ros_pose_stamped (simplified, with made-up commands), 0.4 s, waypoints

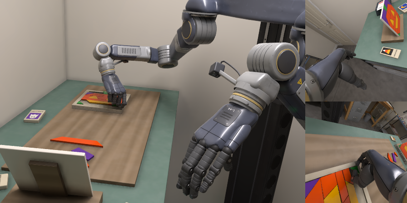R 272 -442 33, -3 -10 -99, -3 99 -10, 7, tips 18 31 106, 18 62 108, 6 45 64, -10 42 57, -21 41 52. L 517 277 198, 0 0 -100, -100 0 0, 96, tips 15 12 123, 21 -106 124, 4 -106 125, -13 -107 122, -28 -104 102. Base. Camera 911 596 517, -58 -73 -35, -80 60 7
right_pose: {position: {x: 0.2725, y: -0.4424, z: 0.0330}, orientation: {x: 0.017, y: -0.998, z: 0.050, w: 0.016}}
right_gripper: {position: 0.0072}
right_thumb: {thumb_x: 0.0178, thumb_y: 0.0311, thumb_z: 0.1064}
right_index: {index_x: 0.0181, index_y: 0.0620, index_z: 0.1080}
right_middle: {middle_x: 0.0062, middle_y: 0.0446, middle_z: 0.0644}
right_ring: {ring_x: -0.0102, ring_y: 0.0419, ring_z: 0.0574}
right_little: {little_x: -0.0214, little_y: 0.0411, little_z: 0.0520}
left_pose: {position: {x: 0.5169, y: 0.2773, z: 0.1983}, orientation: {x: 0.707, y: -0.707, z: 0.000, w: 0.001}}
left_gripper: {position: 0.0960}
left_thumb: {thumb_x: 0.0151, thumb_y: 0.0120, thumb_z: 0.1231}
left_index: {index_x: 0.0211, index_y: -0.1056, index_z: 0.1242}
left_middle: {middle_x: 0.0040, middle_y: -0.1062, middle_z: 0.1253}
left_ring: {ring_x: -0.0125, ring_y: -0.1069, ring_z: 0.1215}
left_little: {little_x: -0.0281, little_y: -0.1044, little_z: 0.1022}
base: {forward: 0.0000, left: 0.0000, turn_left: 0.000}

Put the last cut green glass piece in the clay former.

right_pose: {position: {x: 0.2727, y: -0.4424, z: 0.0299}, orientation: {x: 0.016, y: -0.998, z: 0.050, w: 0.016}}
right_gripper: {position: 0.0000}
right_thumb: {thumb_x: 0.0178, thumb_y: 0.0331, thumb_z: 0.1054}
right_index: {index_x: 0.0181, index_y: 0.0600, index_z: 0.1070}
right_middle: {middle_x: 0.0062, middle_y: 0.0446, middle_z: 0.0643}
right_ring: {ring_x: -0.0104, ring_y: 0.0421, ring_z: 0.0573}
right_little: {little_x: -0.0207, little_y: 0.0410, little_z: 0.0520}
left_pose: {position: {x: 0.5170, y: 0.2773, z: 0.1983}, orientation: {x: 0.707, y: -0.707, z: 0.000, w: 0.001}}
base: {forward: -0.0002, left: 0.0000, turn_left: 0.000}
